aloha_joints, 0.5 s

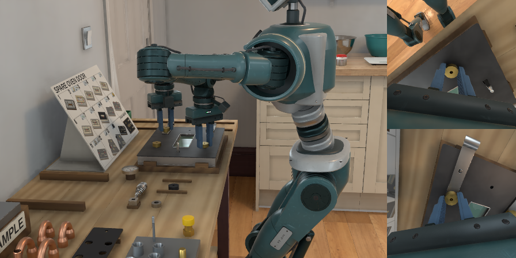R joints 72 12 -75 87 -108 100 117, 457 -1 74, 0 0 -100, -72 -69 0, 25. L joints 98 37 -111 138 82 -74 -117, 276 115 65, 1 0 -100, 61 79 0, 25. Torso joints 393. Base. Camera -224 1559 558, 33 -90 -28, -94 -34 -2
[1.713, 0.652, -1.943, 2.404, 1.426, -1.293, -2.048, 0.23, 1.253, 0.213, -1.307, 1.522, -1.892, 1.741, 2.045, 0.23, 0.393, 0.000, 0.000, 0.000]

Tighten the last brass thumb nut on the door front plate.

[1.729, 0.643, -1.963, 2.401, 1.430, -1.282, -2.393, 0.37, 1.234, 0.208, -1.285, 1.523, -1.917, 1.756, 2.381, 0.37, 0.393, 0.000, 0.000, 0.000]
